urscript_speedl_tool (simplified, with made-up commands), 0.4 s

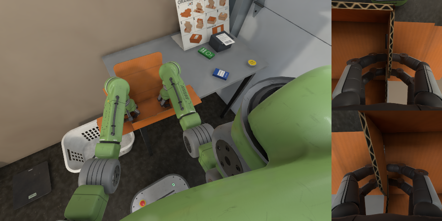R 16 716 469, -1 100 3, -91 0 -41, 1, tips 19 -10 130, 18 7 130, -18 8 130, -18 -9 131. L -190 704 375, -2 100 4, -91 0 -42, 0, tips 19 9 130, 18 -5 129, -18 -7 130, -18 7 130. Base. Camera 1516, 0 86 51, 100 0 0

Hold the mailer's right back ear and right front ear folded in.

right: speedl(in_tool([0.001, 0.001, 0.022, 0.00, 0.00, 0.00]), a=5)
right: rq_move(255)
right: set_thumb([0.000, 0.029, -0.024])
right: set_index([0.000, -0.046, -0.038])
right: set_middle([0.000, -0.056, -0.040])
right: set_ring([0.000, 0.058, -0.039])
left: speedl(in_tool([0.001, 0.001, -0.001, 0.00, 0.00, 0.00]), a=5)
left: rq_move(255)
left: set_thumb([0.000, 0.000, 0.000])
left: set_index([0.000, 0.000, 0.003])
left: set_middle([0.000, 0.000, 0.000])
left: set_ring([0.000, -0.003, -0.002])
set_base([0.000, 0.000, 0.000])
